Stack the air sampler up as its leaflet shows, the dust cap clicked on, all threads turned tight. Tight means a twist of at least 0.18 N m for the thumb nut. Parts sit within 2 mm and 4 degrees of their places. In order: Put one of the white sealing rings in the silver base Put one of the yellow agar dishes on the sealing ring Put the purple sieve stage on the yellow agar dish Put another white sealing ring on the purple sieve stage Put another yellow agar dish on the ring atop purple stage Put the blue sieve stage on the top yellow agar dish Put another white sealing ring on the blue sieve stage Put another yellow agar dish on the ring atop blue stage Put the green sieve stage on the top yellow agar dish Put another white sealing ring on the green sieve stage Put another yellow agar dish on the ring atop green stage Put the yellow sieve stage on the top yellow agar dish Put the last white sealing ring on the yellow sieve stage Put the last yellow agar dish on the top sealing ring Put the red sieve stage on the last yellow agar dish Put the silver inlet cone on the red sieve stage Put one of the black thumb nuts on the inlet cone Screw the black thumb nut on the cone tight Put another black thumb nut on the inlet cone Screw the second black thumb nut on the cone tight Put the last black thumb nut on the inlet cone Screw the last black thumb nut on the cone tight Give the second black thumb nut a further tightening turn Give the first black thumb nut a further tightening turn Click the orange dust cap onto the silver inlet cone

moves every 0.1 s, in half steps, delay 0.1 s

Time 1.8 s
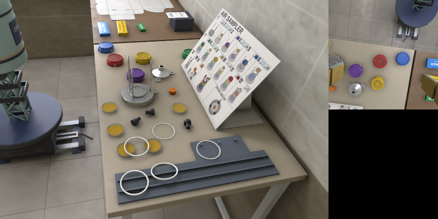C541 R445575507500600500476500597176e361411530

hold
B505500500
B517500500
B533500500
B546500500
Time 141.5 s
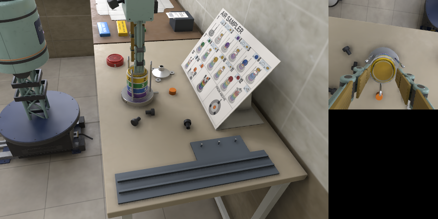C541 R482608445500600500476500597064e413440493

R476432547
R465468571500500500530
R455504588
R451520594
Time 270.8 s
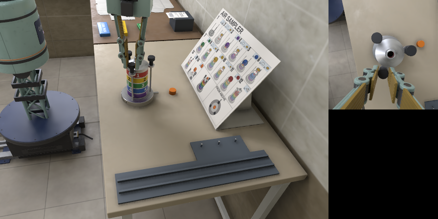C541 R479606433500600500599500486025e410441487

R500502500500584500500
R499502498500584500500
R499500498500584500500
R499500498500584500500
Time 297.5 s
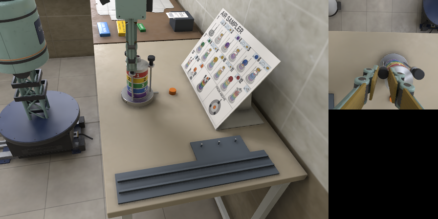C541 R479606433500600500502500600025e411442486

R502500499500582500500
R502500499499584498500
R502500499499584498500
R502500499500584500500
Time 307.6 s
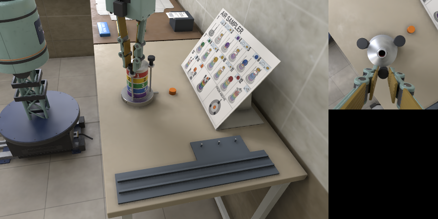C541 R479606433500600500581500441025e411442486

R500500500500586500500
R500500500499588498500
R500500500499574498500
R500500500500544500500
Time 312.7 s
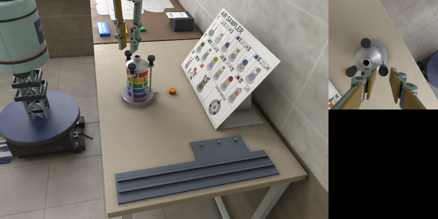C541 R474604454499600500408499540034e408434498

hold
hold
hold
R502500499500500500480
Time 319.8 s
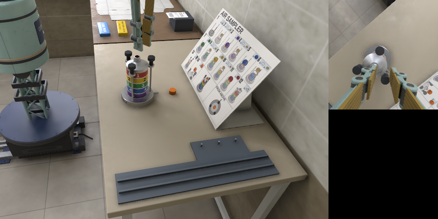C541 R487596450500600500544500590034e412436498

R513500496500426500500
R513500496499426498500
R515500495499426498500
R515500495500426500500
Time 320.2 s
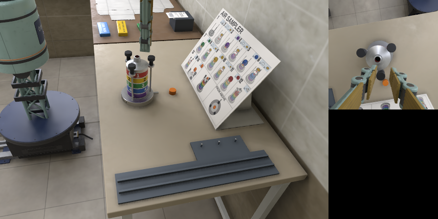C541 R490597449500600500492500600034e413438498

R515498495500428500500
R513504496500428500500
R511522497499434498500
R511540497499442498500
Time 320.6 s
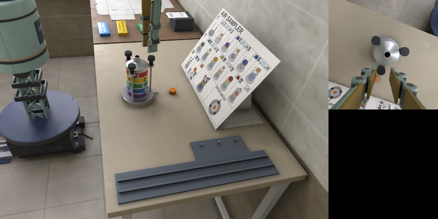C541 R493596448500600500449499586034e415439497

R508548498500464500500
R504542499500484500500
R500528500
hold
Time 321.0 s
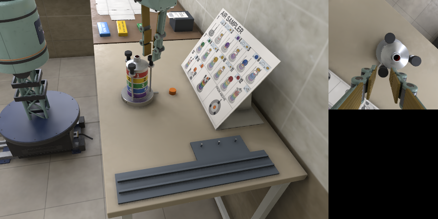C541 R495606448499600501426499567034e420444495

hold
hold
R500500500499500498480
hold
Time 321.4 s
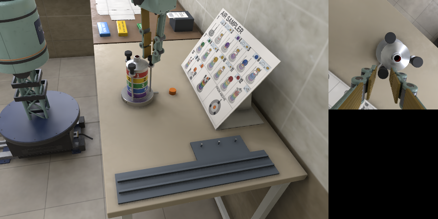C541 R494606448500600500427499568034e419444495

R500500500
hold
R500500500500506500500
R500500500500534500500
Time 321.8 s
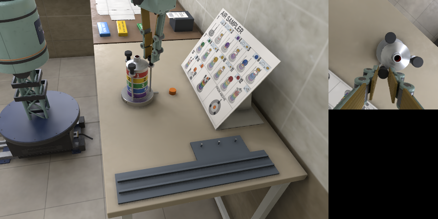C541 R494606448501600500426500568025e419444495

R500500500501566502500
R500500500501584502500
R500500500500586500500
R500500500500586500500
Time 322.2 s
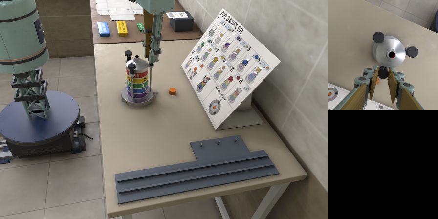C541 R494606448500600500465500594024e419444495

R500500500500588500500
R500500500500588500500
R500500500500586500500
R500500500500586500500
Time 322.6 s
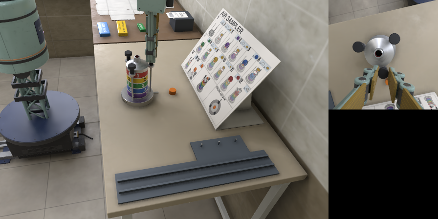C541 R494606448500600500519500598024e419444495

R500500500500588500500
R500500500500588500500
R500500500500588500500
R500500500500588500500
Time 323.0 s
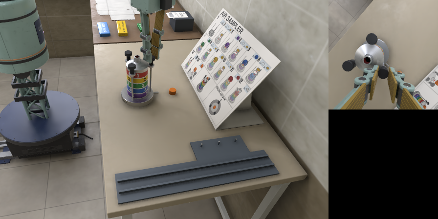C541 R494606448500600500577500564024e419444495

R500500500500588500500
R500500500500590500500
R500500500500590500500
R500500500500588500500
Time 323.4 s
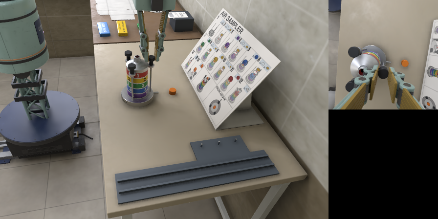C541 R494606448500600500600500507024e419444495

R500500500500588500500
R500500500500588500500
R500500500500590500500
R500500500500590500500
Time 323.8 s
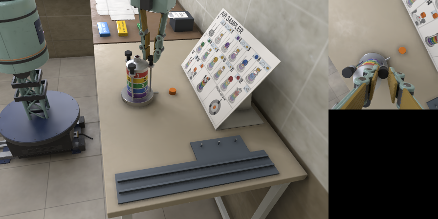C541 R494606448500600500589500455025e419444495

R500500500500590500500
R500500500500588500500
R500500500500568500500
R500500500500534500500
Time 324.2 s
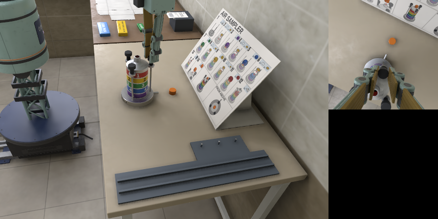C541 R495606448500600500546500411025e419444495

hold
hold
R500500500500502500510
hold
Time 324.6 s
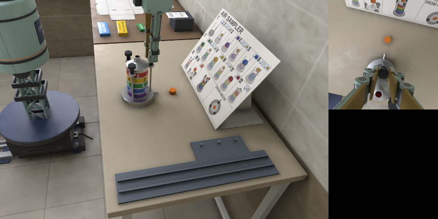C541 R495606448500600500533500406024e419444495

hold
hold
hold
hold
R502482499
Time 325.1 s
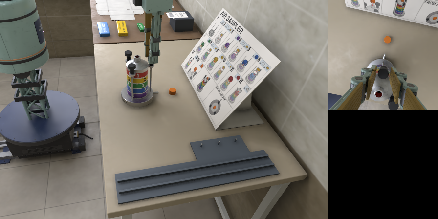C541 R495606448500600500532500405035e419444495

R507464502500502500500
R526458509
R548472515500504500515
R568508519500506500500
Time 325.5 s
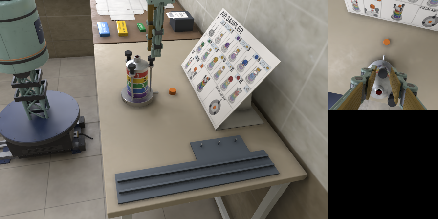C541 R499599449500600500531500405035e419443497

R576542523500506500500
R568574519500504500500
R555588517500504500500
R537596512
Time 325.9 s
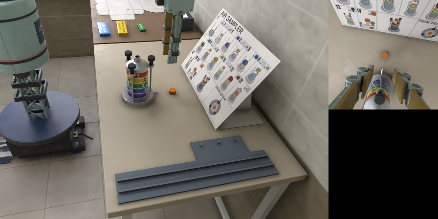C541 R513611453498600500527501404050e432455497

R526602509499502496500
R514602504
R507596502
R502576501
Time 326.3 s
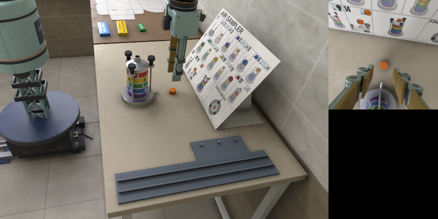C541 R517631454499600500526500403050e441467494

R500552500
R500524500
hold
hold
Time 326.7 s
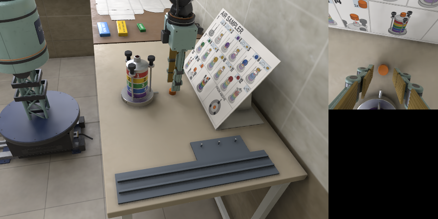C541 R517639454500600500526500403050e443471493

hold
R500514500
R498526501
R498532499
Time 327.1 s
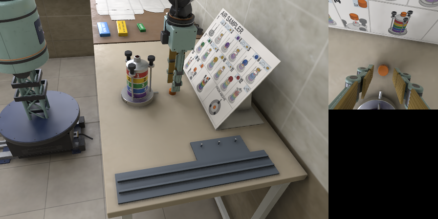C541 R517641454500600500526500403050e444472493

R499524498
R500516500
R500512500
R500508500
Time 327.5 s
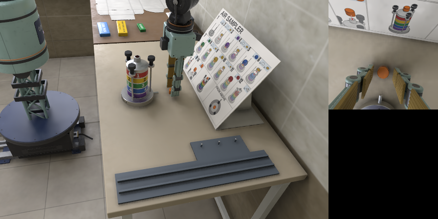C541 R517645454500600500526500403050e445475492

R500506500
R500504500
hold
R500500500500500500467
hold
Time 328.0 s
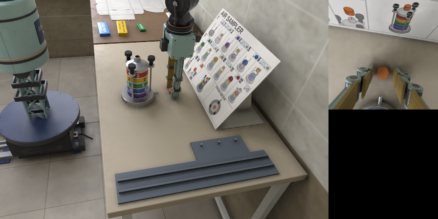C541 R517646454500600500526500403050e445475492

hold
hold
hold
hold
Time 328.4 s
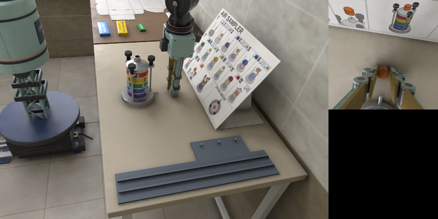C541 R517646454500600500526500403028e445475492

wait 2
R500478500
R500452500
R500418500
R500398500
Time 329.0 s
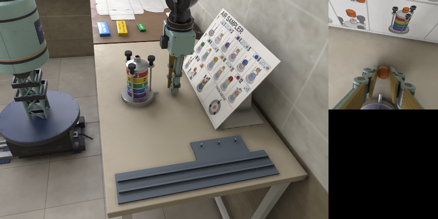C541 R516641454500600500526500403027e444472492

R493386498
R486384496501498502500
R474390491501494502500
R459394489501492502500
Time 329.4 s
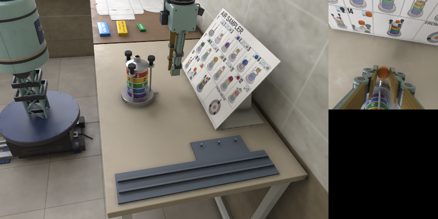C541 R515617454501600499527499404027e432455497

R441404484502490501500
R427416478503486503500
R413430474501484504500
R404450472501482504500
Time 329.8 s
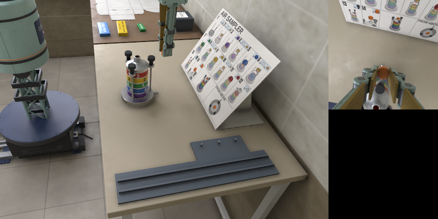C541 R502598450502600500535499406027e417440499

R402482473501482504500
R413514474502484506500
R445538483500490506500
R472544492
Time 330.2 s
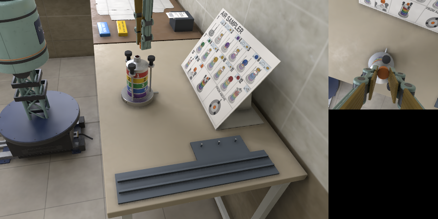C541 R486594446502600500545499411027e409435497

R493532498
hold
hold
hold
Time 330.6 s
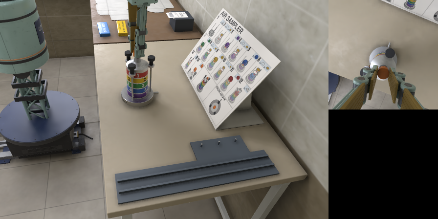C541 R482600445499600500547500412027e410437495

R500506500
R500510500
R500516500
R500518500
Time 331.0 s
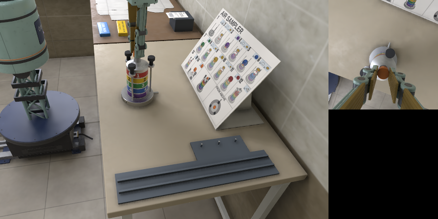C541 R482601445499600500547500412027e411437495

R500516500
R500512500
R500508500
R500510500
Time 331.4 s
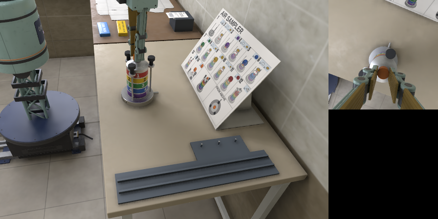C541 R482604445499600500547500412027e412439494

R500512500
R500516500
R500518500
R500520500
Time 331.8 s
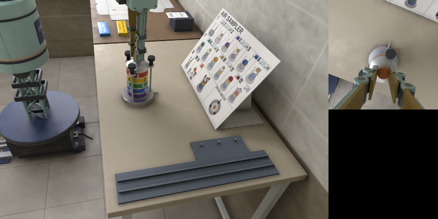C541 R482604445500600500547500412027e412439494

R500520500
hold
hold
hold
hold
R500514500
R500508500
R500502500
R500498500
R500496500
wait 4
R500500500
hold
hold
hold
R500500500500500500510
R500500500500500500509
hold
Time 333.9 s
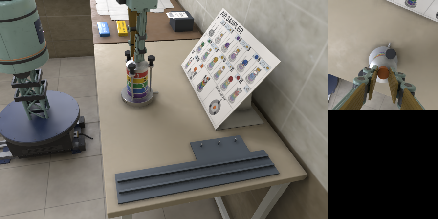C541 R482604445500600500547500411027e412439494

hold
hold
hold
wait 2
R500478500
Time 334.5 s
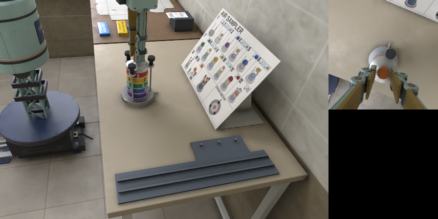C541 R482604445499600500547500412037e412439494

R500454500
R498424501
R496410499
R484400496
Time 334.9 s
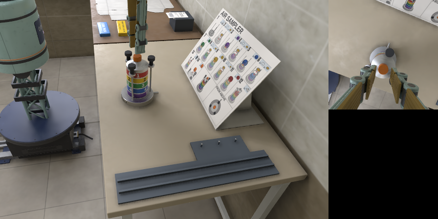C541 R482591445500600499547499412037e406433498

R473400493
R459408489
R450418488502500501523
R455440488
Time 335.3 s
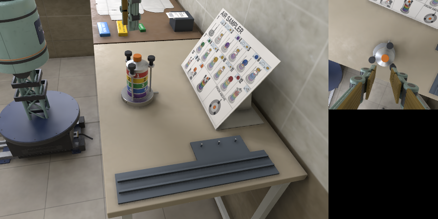C541 R474572443500600499547499412037e394423502

R468460491501500502500
R486484496
R495494497
hold
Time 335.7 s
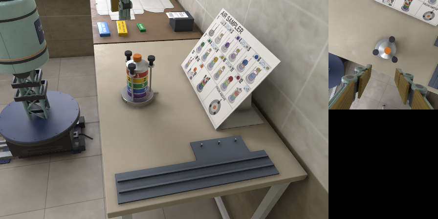C541 R470566442500600499547499412060e390420504

hold
hold
hold
hold
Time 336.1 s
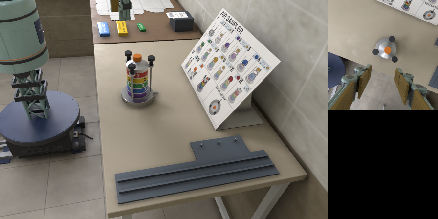C541 R470566442500600500547500412060e390421503

hold
hold
hold
hold
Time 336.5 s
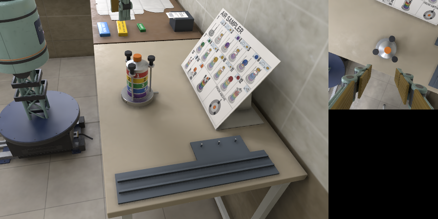C541 R470566442500600500547500412060e390421503

hold
hold
hold
hold
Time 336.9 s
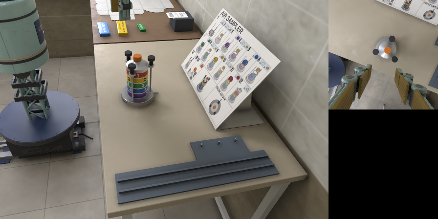C541 R470566442500600500547500412060e390421503

done
